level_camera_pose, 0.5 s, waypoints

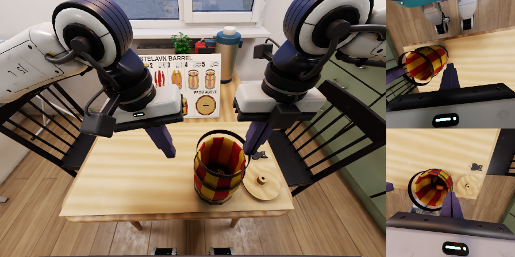R 139 300 198, -1 100 0, 100 1 3, 3. L -56 305 192, 20 98 1, -98 20 -3, 0. Base. Head 0 49. Camera 538, 0 75 66, 100 0 0
R535575300499600500600501503003 L486576298520598501402520497000 B500500500 E500500

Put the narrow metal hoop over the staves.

R535579300498600501600502504000 E499500
